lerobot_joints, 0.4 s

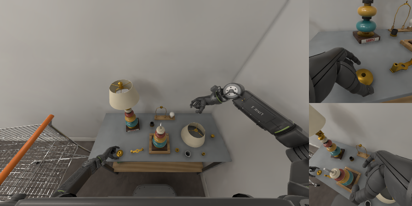R joints 42 59 -43 101 -86 70 -139, 482 -211 409, -43 61 -67, 89 14 -44, 30, tips 13 10 91, 13 69 91, 5 36 62, -8 34 55, -18 33 50. L joints -7 31 -22 57 136 -27 -65, 371 274 31, 10 -65 -75, -99 -15 -1, 41, tips 13 -3 105, 12 -76 105, 6 -36 62, -8 -34 55, -18 -33 50. Torso joints 928. Base. Head 0 48. Camera 132 0 857, 67 0 -74, 0 -100 0
{"right_j1.pos": 42.5, "right_j2.pos": 59.5, "right_j3.pos": -42.9, "right_j4.pos": 100.8, "right_j5.pos": -86.1, "right_j6.pos": 69.7, "right_j7.pos": -139.1, "right_grip.pos": 38, "right_thumb_x.pos": 13.2, "right_thumb_y.pos": 9.8, "right_thumb_z.pos": 90.8, "right_index_x.pos": 12.8, "right_index_y.pos": 69.1, "right_index_z.pos": 91.5, "right_middle_x.pos": 5.2, "right_middle_y.pos": 36.4, "right_middle_z.pos": 62.2, "right_ring_x.pos": -8.4, "right_ring_y.pos": 34.0, "right_ring_z.pos": 55.4, "right_little_x.pos": -18.1, "right_little_y.pos": 32.8, "right_little_z.pos": 50.4, "left_j1.pos": -6.6, "left_j2.pos": 31.2, "left_j3.pos": -21.6, "left_j4.pos": 57.0, "left_j5.pos": 135.7, "left_j6.pos": -26.8, "left_j7.pos": -64.9, "left_grip.pos": 51, "left_thumb_x.pos": 12.8, "left_thumb_y.pos": -2.8, "left_thumb_z.pos": 104.6, "left_index_x.pos": 12.2, "left_index_y.pos": -75.9, "left_index_z.pos": 105.4, "left_middle_x.pos": 5.6, "left_middle_y.pos": -36.3, "left_middle_z.pos": 62.3, "left_ring_x.pos": -8.0, "left_ring_y.pos": -34.2, "left_ring_z.pos": 55.0, "left_little_x.pos": -18.0, "left_little_y.pos": -32.7, "left_little_z.pos": 49.9, "t1.pos": 928.4, "forward.pos": 0.0, "left.pos": 0.0, "turn_left.pos": 0.0, "pan.pos": 0.1, "tilt.pos": 47.9}

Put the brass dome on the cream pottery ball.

{"right_j1.pos": 42.4, "right_j2.pos": 59.5, "right_j3.pos": -42.9, "right_j4.pos": 100.9, "right_j5.pos": -86.0, "right_j6.pos": 69.7, "right_j7.pos": -139.1, "right_grip.pos": 38, "right_thumb_x.pos": 13.3, "right_thumb_y.pos": 9.3, "right_thumb_z.pos": 90.8, "right_index_x.pos": 13.0, "right_index_y.pos": 69.9, "right_index_z.pos": 91.6, "right_middle_x.pos": 5.2, "right_middle_y.pos": 36.9, "right_middle_z.pos": 61.8, "right_ring_x.pos": -8.4, "right_ring_y.pos": 34.0, "right_ring_z.pos": 55.4, "right_little_x.pos": -17.8, "right_little_y.pos": 32.9, "right_little_z.pos": 50.5, "left_j1.pos": -1.8, "left_j2.pos": 26.9, "left_j3.pos": -21.0, "left_j4.pos": 46.2, "left_j5.pos": 137.3, "left_j6.pos": -30.9, "left_j7.pos": -71.2, "left_grip.pos": 51, "left_thumb_x.pos": 12.8, "left_thumb_y.pos": -3.3, "left_thumb_z.pos": 104.6, "left_index_x.pos": 12.2, "left_index_y.pos": -76.0, "left_index_z.pos": 105.4, "left_middle_x.pos": 5.6, "left_middle_y.pos": -37.1, "left_middle_z.pos": 61.5, "left_ring_x.pos": -8.0, "left_ring_y.pos": -34.3, "left_ring_z.pos": 55.1, "left_little_x.pos": -17.7, "left_little_y.pos": -32.7, "left_little_z.pos": 49.5, "t1.pos": 928.3, "forward.pos": 0.0, "left.pos": 0.1, "turn_left.pos": 0.0, "pan.pos": 0.1, "tilt.pos": 47.9}
